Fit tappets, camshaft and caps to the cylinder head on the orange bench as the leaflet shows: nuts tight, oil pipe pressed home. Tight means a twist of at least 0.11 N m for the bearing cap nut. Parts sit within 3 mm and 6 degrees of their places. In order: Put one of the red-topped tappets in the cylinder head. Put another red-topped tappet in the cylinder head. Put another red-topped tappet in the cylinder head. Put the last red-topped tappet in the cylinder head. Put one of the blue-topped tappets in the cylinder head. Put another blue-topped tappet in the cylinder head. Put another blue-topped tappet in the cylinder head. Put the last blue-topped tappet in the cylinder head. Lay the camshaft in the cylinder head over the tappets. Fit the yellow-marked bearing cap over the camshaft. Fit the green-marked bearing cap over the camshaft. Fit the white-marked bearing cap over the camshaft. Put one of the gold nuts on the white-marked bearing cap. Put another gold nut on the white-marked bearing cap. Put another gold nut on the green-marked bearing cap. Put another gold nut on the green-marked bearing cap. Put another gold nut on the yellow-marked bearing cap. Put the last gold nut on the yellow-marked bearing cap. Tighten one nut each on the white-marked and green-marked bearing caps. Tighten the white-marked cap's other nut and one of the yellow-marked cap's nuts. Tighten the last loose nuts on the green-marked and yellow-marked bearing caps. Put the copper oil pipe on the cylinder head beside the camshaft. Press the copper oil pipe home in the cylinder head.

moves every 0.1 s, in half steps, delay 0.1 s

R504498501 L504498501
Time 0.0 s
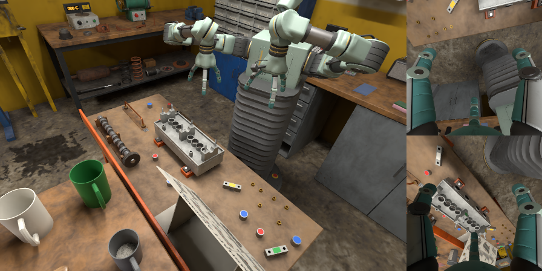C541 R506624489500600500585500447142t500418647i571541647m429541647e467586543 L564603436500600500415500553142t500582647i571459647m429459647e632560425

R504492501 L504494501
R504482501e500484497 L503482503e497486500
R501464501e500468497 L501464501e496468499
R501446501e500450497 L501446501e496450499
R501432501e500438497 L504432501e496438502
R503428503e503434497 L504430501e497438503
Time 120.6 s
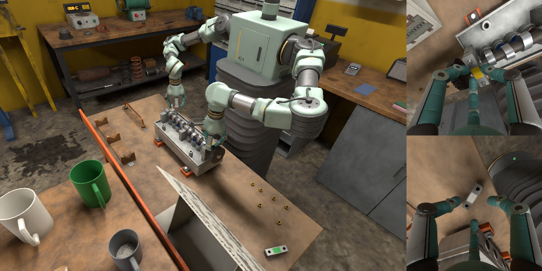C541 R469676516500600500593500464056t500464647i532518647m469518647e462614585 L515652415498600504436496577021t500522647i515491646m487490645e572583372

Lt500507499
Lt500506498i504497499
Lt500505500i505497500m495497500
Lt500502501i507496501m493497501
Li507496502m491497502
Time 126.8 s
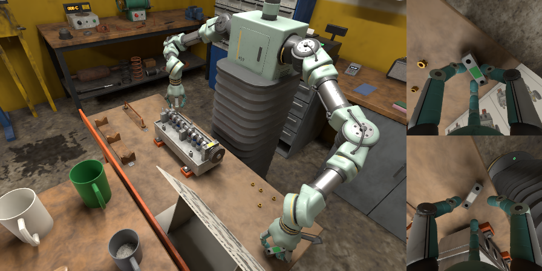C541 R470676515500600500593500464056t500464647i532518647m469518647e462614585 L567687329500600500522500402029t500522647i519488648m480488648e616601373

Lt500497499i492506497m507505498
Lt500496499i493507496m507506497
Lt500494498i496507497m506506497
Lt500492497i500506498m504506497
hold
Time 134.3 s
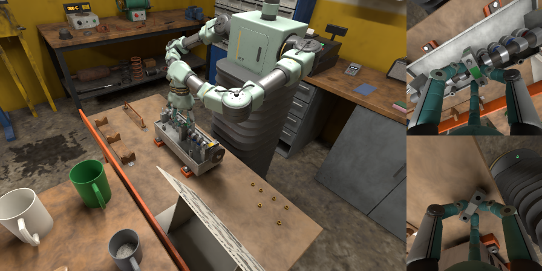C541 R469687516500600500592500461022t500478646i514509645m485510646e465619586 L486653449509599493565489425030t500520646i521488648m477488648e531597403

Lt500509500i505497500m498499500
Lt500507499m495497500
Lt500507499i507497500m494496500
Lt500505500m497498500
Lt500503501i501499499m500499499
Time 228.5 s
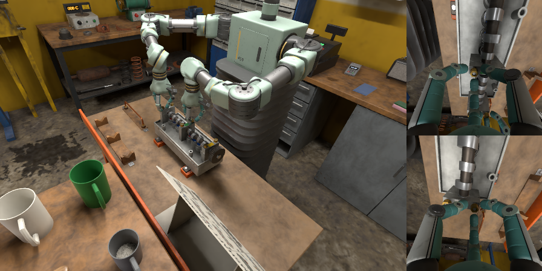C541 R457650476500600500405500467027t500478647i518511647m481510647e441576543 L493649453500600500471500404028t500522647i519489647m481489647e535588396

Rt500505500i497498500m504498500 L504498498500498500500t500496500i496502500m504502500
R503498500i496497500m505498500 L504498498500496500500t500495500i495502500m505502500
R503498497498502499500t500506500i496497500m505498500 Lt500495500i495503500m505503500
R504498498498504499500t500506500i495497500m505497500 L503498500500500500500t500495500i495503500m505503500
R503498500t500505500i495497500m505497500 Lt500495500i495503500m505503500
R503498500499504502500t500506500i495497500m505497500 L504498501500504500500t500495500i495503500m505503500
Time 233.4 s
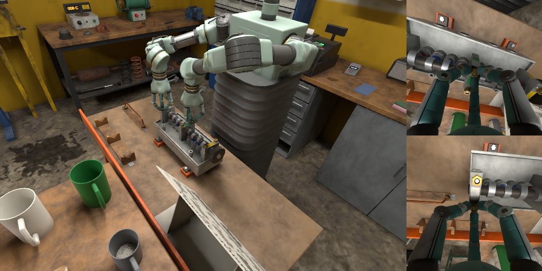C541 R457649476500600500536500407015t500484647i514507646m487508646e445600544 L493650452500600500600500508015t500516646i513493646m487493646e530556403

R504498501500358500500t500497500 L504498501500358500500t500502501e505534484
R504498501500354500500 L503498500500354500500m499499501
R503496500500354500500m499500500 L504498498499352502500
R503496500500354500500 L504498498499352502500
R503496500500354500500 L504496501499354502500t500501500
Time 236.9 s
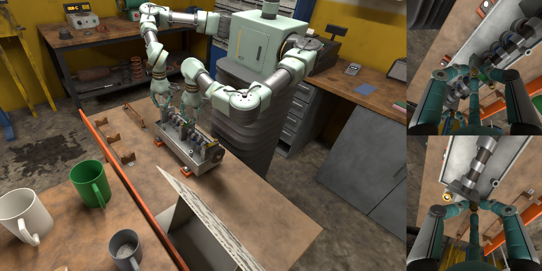C541 R457649476500600500420500440023t500481647i517510646m483510646e441566540 L493649452500600500535500406023t500520647i517491647m483491647e536594397

Rt500505500 L503498500500496500500t500495500i496502500m505503500
R503500500499500502500t500505500i496497500m504498500 L504498501500500500500t500495500i496503500m505503500
R503498500t500505500i496497500m504497500 L504498501500504500500t500495500i496503500m505503500
R503496500500504500500t500500499i496497500m504497500 Lt500495500i495503500m501500499
R503496500500504500500t500501500i499500500m500499500 L504498498500504500500t500496498i496502498m506503497
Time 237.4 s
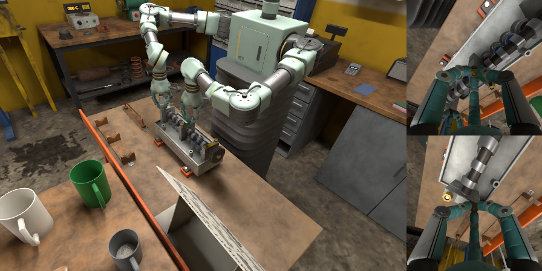C541 R457650476500600499420500439012t500487647i512507647m488507647e441566541 L493649452500600500536500407011t500513647i512493647m488493648e536594397

R503498500500512500500t500507496i492495495m507496495 L504498498500512500500t500491495i489506493m514508492
R506498499500550500500t500514493i485491490m515492490 L503498500500550500500t500486491i483510488m521512487
R504498501500594500500t500518490i480489486m520489486 L503498500500594500500t500489494i486509491m517510490
R503496500500628500500t500517491m518489488 L503496500502628501500
R503496500500642500500t500516492 L503496500502642501500i487508492
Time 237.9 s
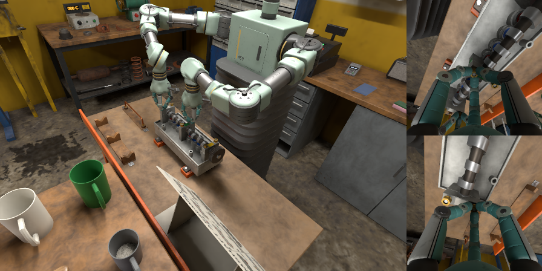C541 R457650476500600500405500469008t500488646i511506646m490507646e441569541 L493650452500600500503500400008t500512646i510494646m489494647e536590397

R503496500500646500500m518488488 L504496498502646501500t500488493i485509490m519510488
R503496500500646500500 L503496500500648500500t500486493i483510489m521511487
R503496500500646500500 L504496501500648500500t500484491i481511487m522512485
R503496500502646501500 L504496501500648500500
R503496500502648501500 L506496499500646500500
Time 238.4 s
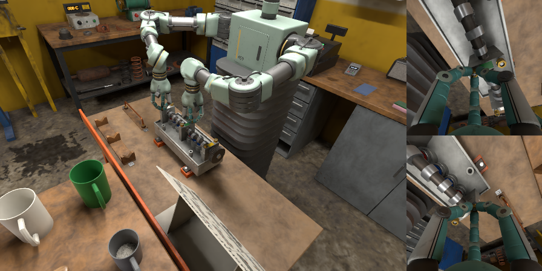C541 R457650476500600500426500567008t500488646i510506646m490506646e441575543 L493650452500600500414500449008t500512646i510494646m489495647e534579396

R503496500500648500500 L506496499500646500500m522511485
R503496500500646500500 L506496499500646500500
R504494501500646500500 L506496499500648500500
R504494501500646500500 L504496498500648500500
R504496501500648500500 L504496498502648501500
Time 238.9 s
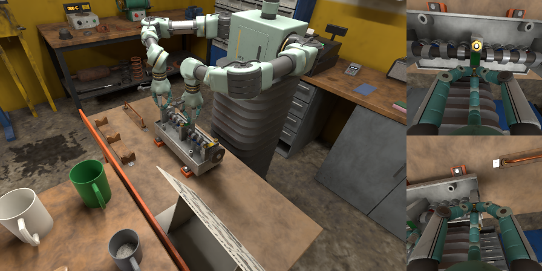C541 R457650476500600500523500597008t500488646i510506646m489506646e442583544 L493650452500600500414500550008t500512646i510494646m489495647e532570398

R503496500500646500500 L504494498502646501500
R504494498502646501500 L506494499500646500500
R504494498502646501500 L504496498500646500500
R504494498500646500500 L504494498500648500500
R503494500500646500500 L504494498500648500500
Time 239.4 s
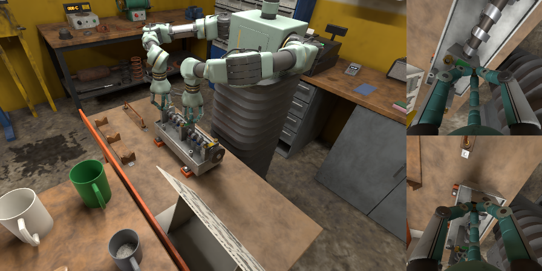C541 R457650476500600500596500527008t500488646i510506646m489507646e443591545 L493650452500600500503500600008t500512646i510494646m489494647e531562400

R504494498500646500500 L504494498500648500500
R504494498500648500500 L504494498500646500500
R504494498500648500500 L504494498500646500500
R504494498500646500500 L504494498500646500500
R503494500500638500500 L504494498500640500500
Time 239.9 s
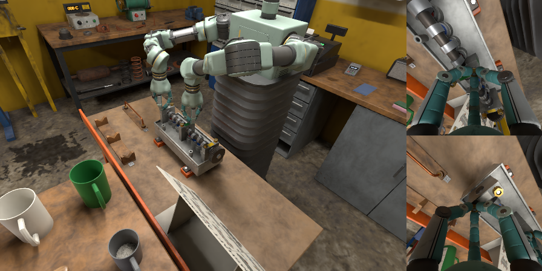C541 R457650476500600500570500428008t500488646i511506646m490507646e445599545 L493650452500600500589500546008t500512646i511494646m490494647e530556403

R503494500500598500500 L504494498500600500500
R503494500500554500500 L504494498500554500500
hold
hold
hold
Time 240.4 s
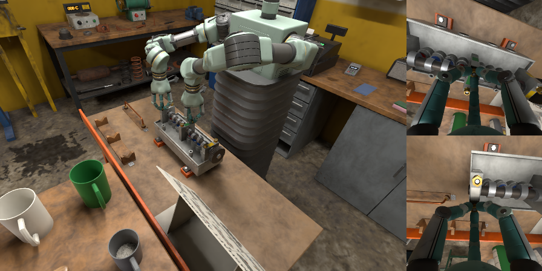C541 R457650476501600500522500403008t500488646i511506646m490507646e446603544 L493650452500600500600500492008t500512646i511494646m490494647e530554404

R504494498500498500500t500512494i486491491m514491491 Lt500489494i485509491m516509490
R504494498500494500500t500504498i495497497m505497497 L504494498500494500500t500496498i495503497m506503497
R504494498500484500500t500499500i501500500m499500500e494482498 L504494498502484501500t500501500i501500500m499500500
R503494500500468500500t500498500i502501500m498501500 L503494500502466501500t500502500i501499500m498499500
R503494500499432502500t500497500i502502500m497502500 L503496500499430502500t500503500i502498500m497499500
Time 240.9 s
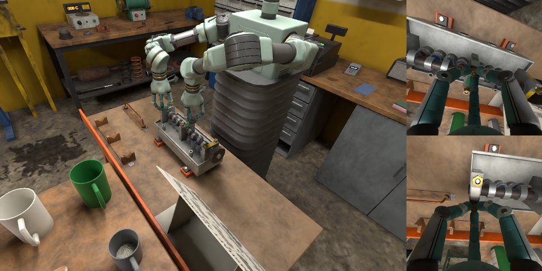C541 R457649476501600500530500405012t500485647i513507646m488507646e445601544 L493649452500600500600500500012t500514647i513493647m488493647e530554404

R504498501500394500500t500497500i503502500m497502500 L504498501500394500500t500504499i503498499m497498499
R504498501500368500500t500495499i504503500m496502500 L503498500500368500500t500505500i504497499m495497499e503534487
R503498503500358500500i503502500 L503498500500358500500m496498500
R503498500500354500500 L503498500500354500500i502499500
R503498500499354502500 L504498501500354500500
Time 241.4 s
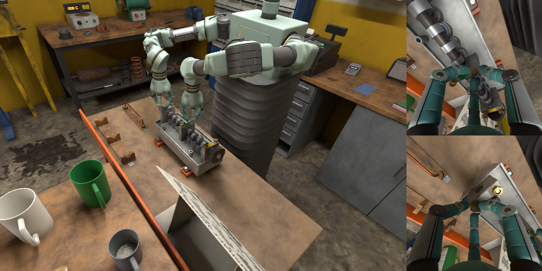C541 R457650476501600500593499463022t500480646i516510646m484509646e443593545 L493649452500600500564500577023t500519646i517490646m483490647e531559401

R504496501499354502500 L504498501500352500500
R504496501500354500500 L504498501499354502500
R504496501500354500500m499500500 L504498501500354500500
R503498500500354500500 L503498500500354500500
R503498500500354500500 L503498500500354500500
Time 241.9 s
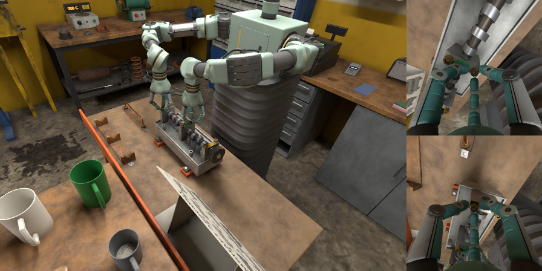C541 R457650476500600500578500563023t500480646i517510646m483509646e442584544 L493649452500600501463499593023t500519646i517490646m483490647e532566399

R503496500499354502500 L503498500500354500500
R503496500499356502500 L504498501500356500500
R503496500499358502500e498476496 L504498501500358500500
R504496501500358500500 L503498500498356499500
R503496500500356500500 L503498500498356499500
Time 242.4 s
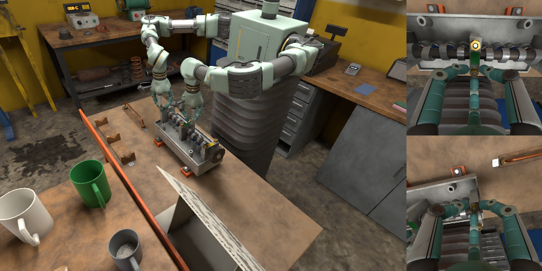C541 R457649476500600500484500599023t500480646i517510646m483509646e441578544 L493649452500600501401500514023t500519646i517490646m483490647e533574397

R503498500500354500500 L503498500500354500500
R503498500500354500500 L506498499499354502500
R503498500500354500500 L504498501499354502500
R503496500499354502500 L504498501500354500500e507556501
R503496500499352502500 L503498500500354500500
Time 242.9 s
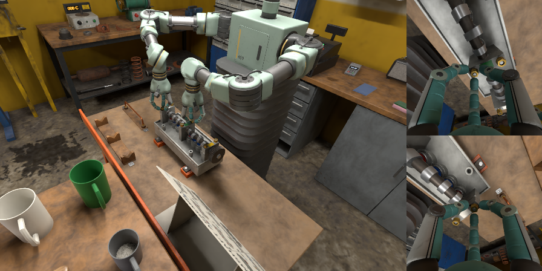C541 R457650476500600500406500534023t500480646i517510646m483509646e441571542 L493649452499600500439500421023t500519646i517490646m483490647e535583396

R504496501500352500500 L503500500500354500500
R504496501500354500500 L503498500500354500500
R503496500500360500500 L503498500500358500500
R503496500500396500500 L503498500500396500500
L503498500500442500500
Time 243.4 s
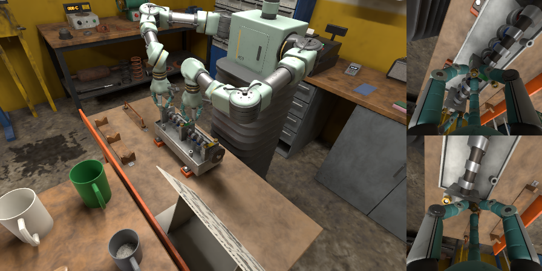C541 R457649476500600499421500438023t500480646i517510646m483509646e441565540 L493650452500600500535500406023t500519646i517490646m483490647e536594397

hold
R503498500500496500500
hold
hold
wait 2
R504498501500498500500t500502500i498499500m502499500 L504496501500498500500t500497500i498501500m503502500
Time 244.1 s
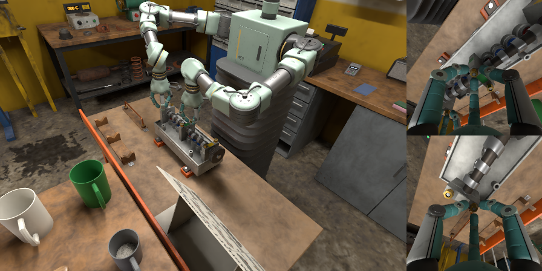C541 R457649476501600500427500431023t500480646i517510646m483509646e442565540 L493650452500600500543500410023t500519646i517490646m483490647e536595397

R504500501500496500500t500504500i496498500m504498500 L504496501500494500500t500495500i497502500m505503500
L504496501500496500500i497502500
R504498501500500500500t500504500i496498500m504498500 L503498500500500500500t500495500i496502500m505503499
Rt500504500i496498500m504498500 L503498500500504500500t500495500i496502500m505503499
R504496498500504503500i496498500 L503498500500504500500t500495500m501500499
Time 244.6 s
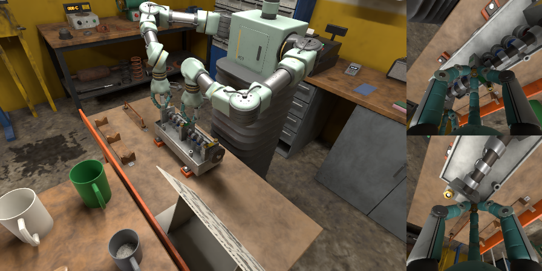C541 R457650476501600500428500431013t500485646i512507647m487507646e442565540 L493650452500600500544500410012t500513647i513493646m488493647e536595397

Rt500504500i500499500m500501500 L504498501500504500500t500501500i496502501
R503498500500512500500t500501499i497498498m503498498 L504498501500510500500t500496498i497502499m505503498
R503498500500550500500t500507496i489494493m512493493 L504498501500550500500t500490495i490506494m513508494
R503498500500596500500t500513493i482490489m519489489 L503498500500596500500t500487493i487508491m517510491
R504498501500632500500t500515492i480489487m520489487 L503496500500632500500
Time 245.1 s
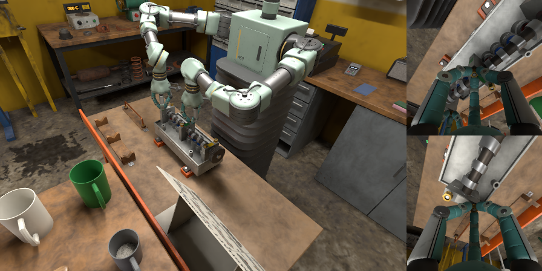C541 R457650476500600500413500450009t500487646i510506646m489506646e441566540 L493650452500600500522500402009t500512647i510494646m488494647e536592397

R504496501500646500500i481490488m519489488 L503496500502646501500t500488494m516508491
R504496501500650500500 L504496501502650501500t500487493i486508491m517509489
R504496501500650500500 L504496501502650501500t500485492i484509489m519511487
R504496501500650500500 L504496501500650500500t500483491i482510488m521512486
R504496501500648500500 L504496501500650500500
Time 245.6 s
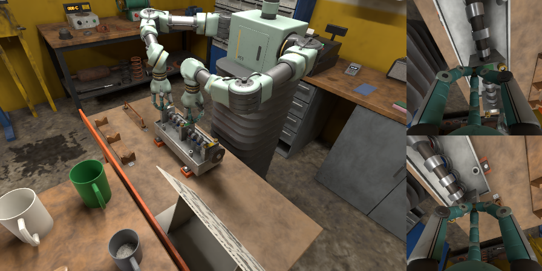C541 R457650476500600500415500552008t500488645i510506646m489506646e441573542 L493650452500600500425500434008t500512646i510494646m489494646e534581396

R506496499500648500500 L504496501500650500500i483510488
R506496499500650500500 L504496501500650500500
R506496499500650500500 L504496501500648500500
R506496499500650500500 L506496499500648500500
R506496499500650500500 L506494499502650501500
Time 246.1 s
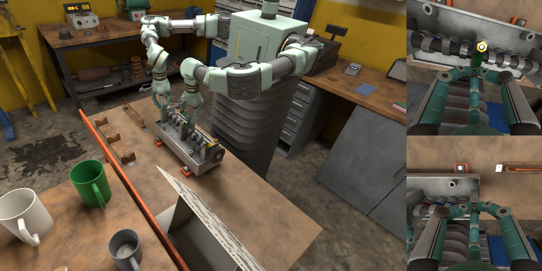C541 R457650476500600500506500600008t500488645i511506646m490506646e441580544 L493650452500600500407500536008t500512646i511494646m489494646e532571398

R504496498502650501500 L506494499502650501500
R504496498502650501500 L506494499500650500500
R504496498500648500500 L504496498500650500500
R503496500500648500500 L504496498500650500500
R504496501500648500500 L504494498500650500500i482510488m519512487
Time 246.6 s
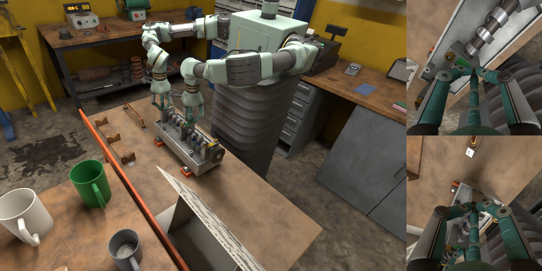C541 R457650476500600500591500541008t500488645i511506646m490506646e442588545 L493650453500600500489500599008t500512646i511494646m490494646e531563400

R503496500500650500500i480491488m518488488 L504494498500650500500
R504496498500650500500 L504494498500650500500
R504494498500650500500 L503494500500648500500
R504494498500650500500 L503494500500648500500
R503496500500650500500 L504494498500650500500
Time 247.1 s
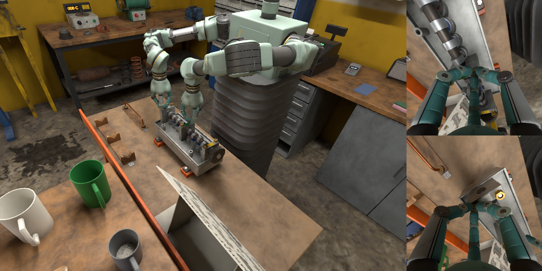C541 R457650476501600500579499438008t500488646i510506646m489506646e444597545 L493650453500600500583500556008t500512646i511494646m489494646e530557403

R503496500500642500500 L504494498500642500500
R503496500500600500500 L503494500500602500500
R503496500500554500500 L503494500500554500500
Lt500486493i484509490m517511489
Lt500489494i487507492m514509491
